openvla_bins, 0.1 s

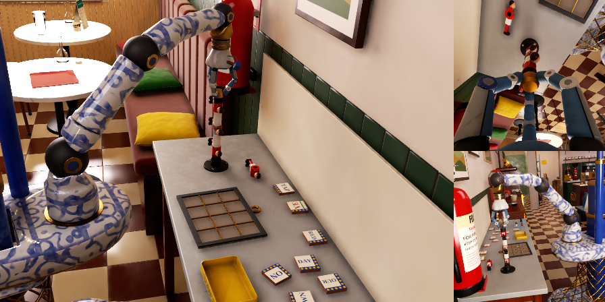R -27 -196 1576, -5 88 47, -99 2 -13, 24, tips 0 -20 145, 18 10 146, -17 10 146. Base. Camera 841, 4 -88 -46

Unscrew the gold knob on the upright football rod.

128 128 128 130 98 111 16 128 128 128 128 128 128 128 128 128 128 128 128
